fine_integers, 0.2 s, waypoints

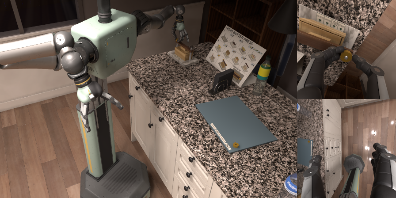R 379 -384 452, 43 8 -90, -38 -89 -26, 126, tips 0 -75 145, 23 74 147, 0 74 147, -23 74 147. L -25 867 139, 1 1 -100, -100 8 -1, 31, tips 0 23 144, 23 -14 144, 0 -26 147, -23 -81 144. Base. Camera 980 -928 1187, -45 63 -63, 81 59 1
37887,-38356,45180,-28224,6580,-6054,12610,0,-7532,14508,2303,7366,14673,0,7366,14673,-2303,7366,14673,-2481,86746,13912,-21221,22957,15,3061,0,2272,14430,2303,-1401,14429,0,-2559,14669,-2303,-8057,14360,0,0,0

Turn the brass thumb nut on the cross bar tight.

37892,-38384,45171,-28222,6581,-6056,12610,0,-7528,14510,2303,7360,14675,0,7360,14675,-2303,7360,14675,-2482,86738,13929,-21229,22949,14,4820,0,3291,14426,2303,-2881,14632,0,-3235,14671,-2303,-9441,13540,1,-1,2
